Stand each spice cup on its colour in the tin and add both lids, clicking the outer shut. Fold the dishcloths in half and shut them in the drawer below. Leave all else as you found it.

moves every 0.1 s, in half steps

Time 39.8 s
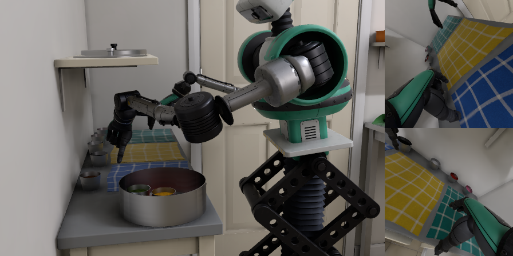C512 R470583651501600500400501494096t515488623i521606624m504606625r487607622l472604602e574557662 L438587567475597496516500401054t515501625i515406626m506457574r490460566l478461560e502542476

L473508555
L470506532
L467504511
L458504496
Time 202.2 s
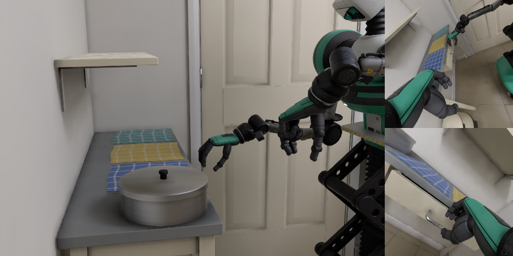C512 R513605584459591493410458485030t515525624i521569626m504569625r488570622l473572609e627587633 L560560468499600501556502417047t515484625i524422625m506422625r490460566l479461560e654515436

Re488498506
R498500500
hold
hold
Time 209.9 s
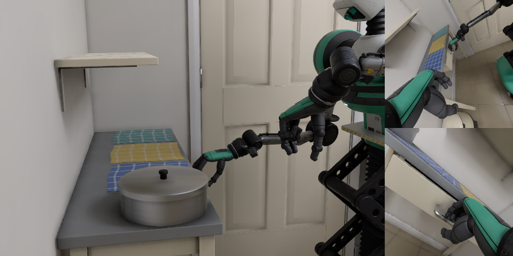C512 R507618582458591493411458485029t515525625i521569626m504569625r487569622l472571609e624587631 L560560468499600502556502417047t515484625i524422625m506422625r490460566l479461560e654515436

hold
hold
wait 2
R500500500498500504500
R500502500498500508500m501501501
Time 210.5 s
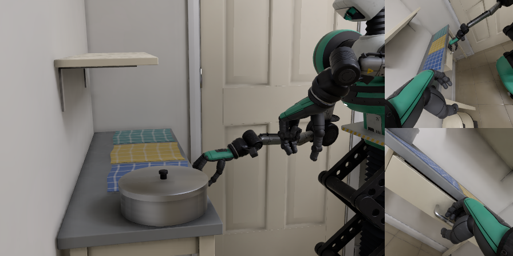C512 R507618582456590492412456485029t515525625i521569626m504568625r487569622l472571609e624587631 L560560468499600502556502417047t515484625i524422625m506422625r490460566l479461560e654515436

R500504500498500510500
R498502500498500512500e508502502
R498502500498500512500
R498502500498498510500m499500500e506500504
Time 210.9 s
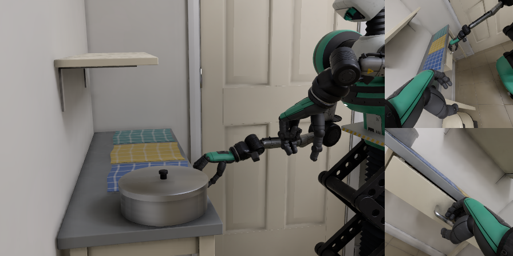C512 R507619582449586491415449486029t515525625i521569626m505568626r487569622l472571609e626587631 L560560468499600502556502417047t515484625i524422625m506422625r490460566l479461560e654515436

hold
R500500500500500502500
Rm500502500
hold
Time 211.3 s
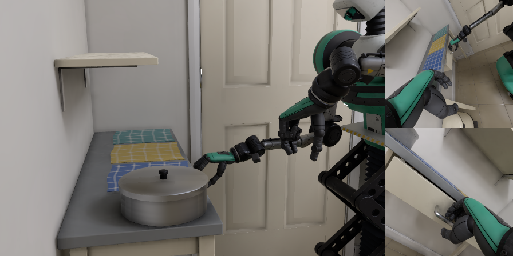C512 R507619582448585491416447486029t515525625i521569626m504568625r487569622l472571609e627587631 L560560468499600502556502417047t515484625i524422625m506422625r490460566l479461560e654515436

R500500500t500503500i500496500m500497500r500497500l501497500
Rt500506500i500494500m500495500r500495500l501494500
Ri500494500r500495500
Rt500505500i500494500m500495500r500494500l500495500
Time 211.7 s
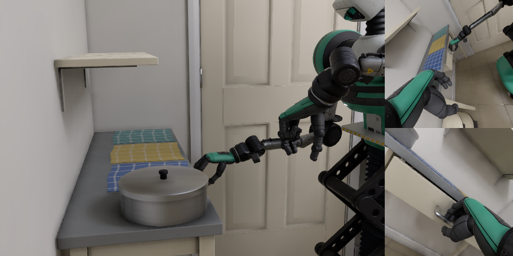C512 R507619582448585491416447486018t515530625i521563626m504563625r487565622l473565609e627587630 L560560468499600502556502417047t515484625i524422625m506422625r490460566l479461560e654515436

Rt500505500i500494500m500495500r500494500l500495500
Rt500505500i500494500m500495500r500494500l500495500
Rt500505500i500494500m500495500r500494500l500494500
Rt500505500i500493500m500495500r500499500l500494500
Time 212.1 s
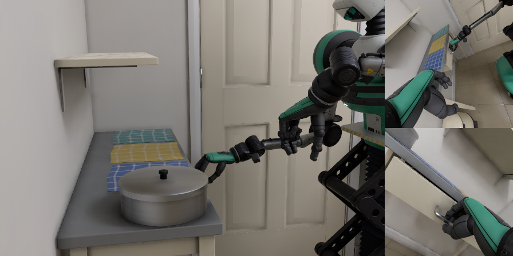C512 R506618582448585491416447486006t515536625i521557626m504557626r487558622l472558610e627587630 L560560468499600502556502417047t515484625i524422625m506422625r490460566l479461560e654515436

Rt500505500i500498499m500495500l500494500
hold
Rt501513495i499489496m500497498r501497499
Rt503525489i498482494m501494496r501496498l501497499
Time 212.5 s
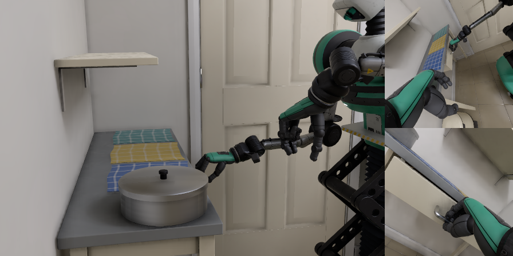C512 R506619582448585491416447485001t516539624i521555626m504555626r488558622l472555610e627587631 L560560468499600502556502417047t515484625i524422625m506422625r490460566l479461560e654515436

Rt504533482i498477490m501491494r501494498l501496499
Rr500495498
Rt504532483i499478490m500491496r500496499
hold
Rl501496499
hold
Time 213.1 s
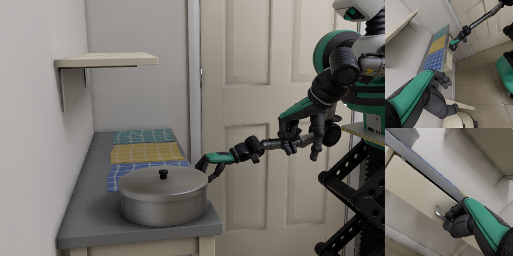C512 R506619582448585492416447485000t516540624i523553626m504553625r487557622l473555610e626587630 L560560468499600502556502417047t515484625i524422625m506422625r490460566l479461560e654515436

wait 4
R506498500
R512498502
R516498501
R520498501r501495498l500496499
R520498501
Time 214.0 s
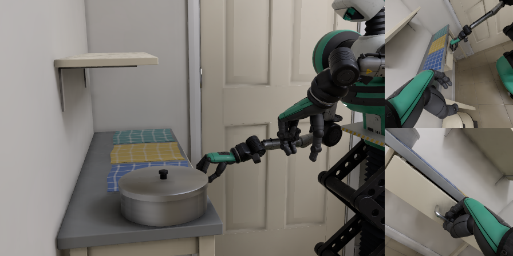C512 R507619582448585492417447485000t516540624i523554626m504553625r488557622l473555610e628587631 L559560468500600502556502417047t515484625i524422625m506422625r490460566l479461560e654515436

R520498501
R520498501
R520498503
R520498503
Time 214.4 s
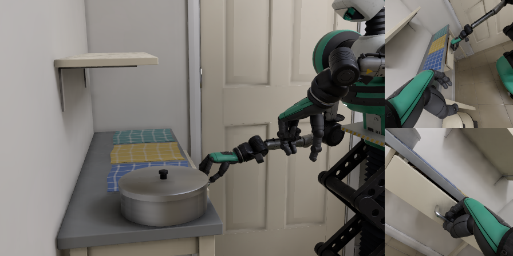C512 R510619583448585492417447485000t516540624i523554626m504553625r488557622l473555610e630587631 L560560468500600502556502417047t515484625i524422625m506422625r490460566l479461560e654515436

R520498501
R522498501
R522498501
R520498501
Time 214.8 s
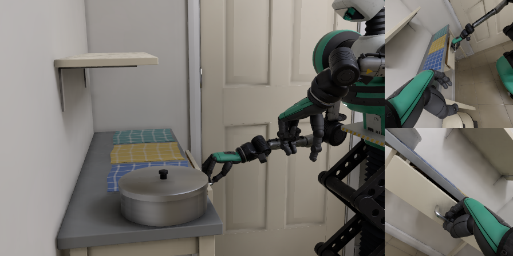C512 R512619583448585492417447485000t516540624i523554626m504553625r488557622l473555610e633587632 L560560468499600502556502417047t515484625i524422625m506422625r490460566l479461560e654515436

R520498501
R520498501
R520498501
R520498501
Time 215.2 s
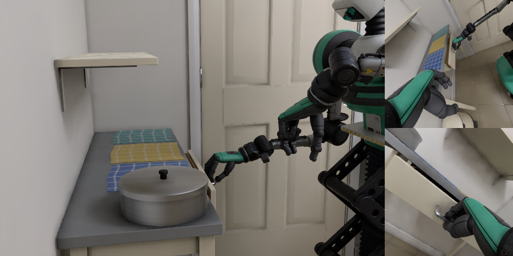C512 R514619584448585492417447485000t516540624i523554626m504553625r488557622l473555610e635587632 L560560468499600502556502417047t515484625i524422625m506422625r490460566l479461560e654515436

R522498501
R522498501
R520498501
R520498501
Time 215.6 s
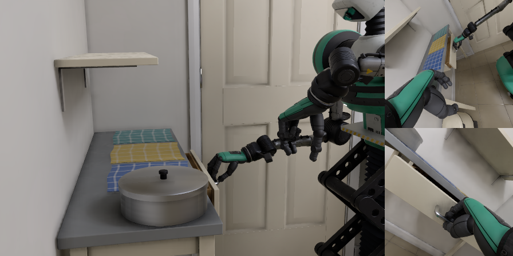C512 R517619584448585492417447485000t516540624i523554626m504553625r488557622l473555610e638587633 L560560468499600502556502417047t515484625i524422625m506422625r490460566l479461560e654515436

R520498501
R522498501
R522498501
R520498501
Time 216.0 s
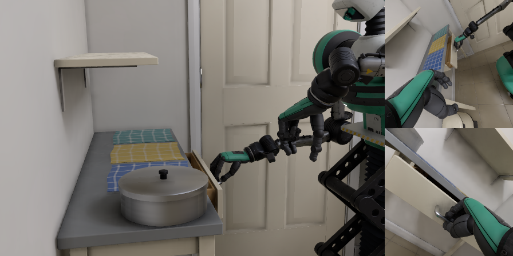C512 R520619584448585492417447485000t516540624i523554626m504553625r488557622l473555610e640586633 L560560468499600502556502417047t515484625i524422625m506422625r490460566l479461560e654515436

R520498501
R520498501
R522498501
R520498501
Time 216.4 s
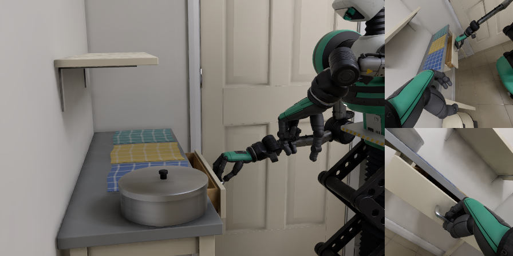C512 R522619585448585492417447485000t516540624i523554626m504553625r488557622l473555610e643586633 L560560468499600502556502417047t515484625i524422625m506422625r490460566l479461560e654515436

R520498501
R520498501
R522498501
R522498501
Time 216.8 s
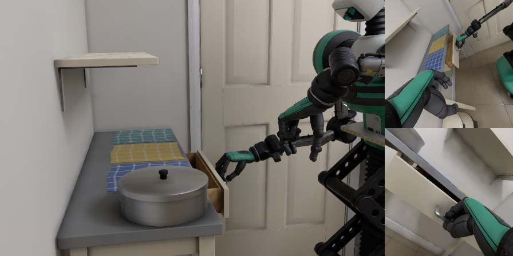C512 R525619585448585492417447485000t516540624i523554626m504553625r488557622l473555610e645585633 L560560468499600502556502417047t515484625i524422625m506422625r490460566l479461560e654515436

R520498501
R520498501
R520498501
R520498501
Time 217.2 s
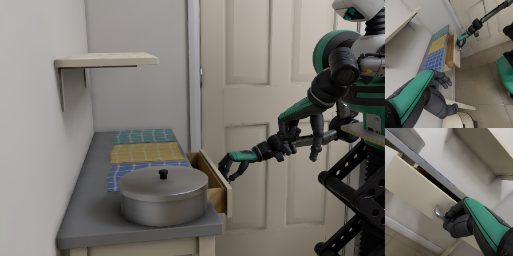C512 R527619586448585492417447485000t516540624i523554626m504553625r488557622l473555610e648585634 L560560468499600502556502417047t515484625i524422625m506422625r490460566l479461560e654515436

R520498501
R520498501
R522498501
R522498501
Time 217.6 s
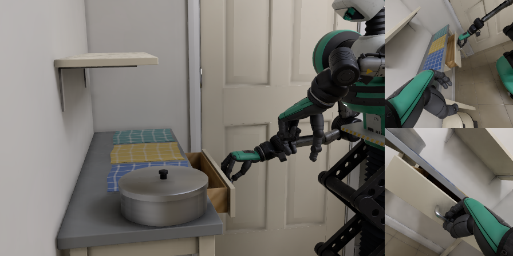C512 R530619586448585492417447485000t516540624i523554626m504553625r488557622l473555610e650584634 L560560468500600502556502417047t515484625i524422625m506422625r490460566l479461560e654515436

R520498501
R520498501
R520498501
R522498501
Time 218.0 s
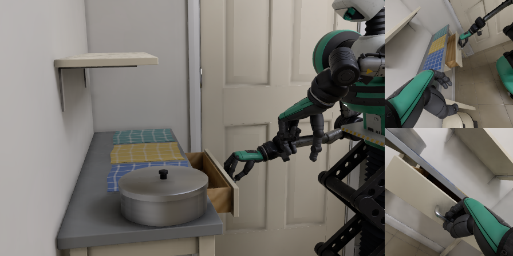C512 R532619586448585492417447485000t516540624i523554626m504553625r488557622l473555610e653583634 L560560468499600502556502417047t515484625i524422625m506422625r490460566l479461560e654515436

R522498501
R520498501
R520498501
R520498501
